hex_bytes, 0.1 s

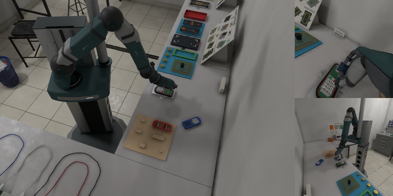R 137 1012 846, 9 95 31, 97 -1 -25, 21, tips 17 21 107, 17 71 108, 6 44 68. Base. Camera 1863, 1 80 60, 100 -1 0

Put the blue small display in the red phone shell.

80381E8778158147EAD19800800800800800800800800800800800800
